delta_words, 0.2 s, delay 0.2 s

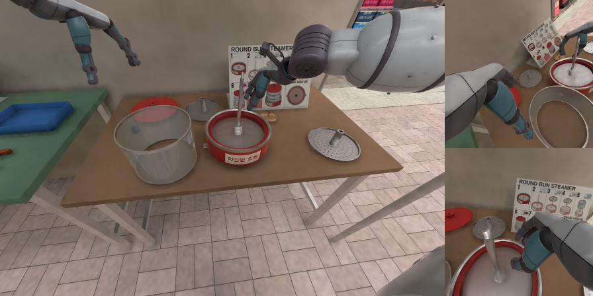R 105 317 542, -41 91 3, 11 2 99, 47, tips 21 24 153, 34 91 154, 9 92 154. L -299 173 473, 16 98 -8, -39 -1 -92, 119, tips 21 14 152, 30 -130 154, 6 -130 154. Base. Camera 488, 0 73 69, 100 0 0

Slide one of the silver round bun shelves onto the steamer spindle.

R left 55 down 2 away 82 tipaway 1 ccw 5 tipleft 4 close 1t500500500i500500500m500500500 L right 0 B500500500
